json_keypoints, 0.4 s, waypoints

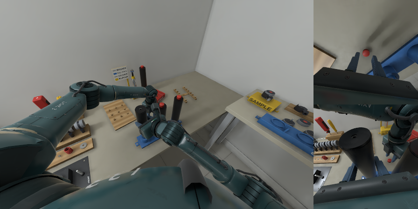R 395 171 191, 47 73 -50, 84 -54 0, 49. L 549 177 45, 0 1 -100, -24 -97 -1, 36. Base. Head 15 43. Camera 109 22 599, 70 19 -69, 26 -97 0
{"right": {"points": [339.3, 83.4, 251.6, 366.5, 189.4, 191.4, 424.2, 152.2, 191.2]}, "left": {"points": [549.4, 176.0, 164.6, 542.3, 149.7, 44.4, 555.8, 204.2, 44.8]}, "base": [0.0, 0.0, 0.000], "head": [0.263, 0.758]}

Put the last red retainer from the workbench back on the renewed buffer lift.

{"right": {"points": [337.4, 84.2, 246.0, 369.4, 186.9, 185.2, 418.8, 154.9, 185.6]}, "left": {"points": [549.0, 175.9, 165.8, 542.0, 149.7, 45.6, 555.5, 204.1, 46.0]}, "base": [0.1, -0.2, 0.000], "head": [0.261, 0.757]}
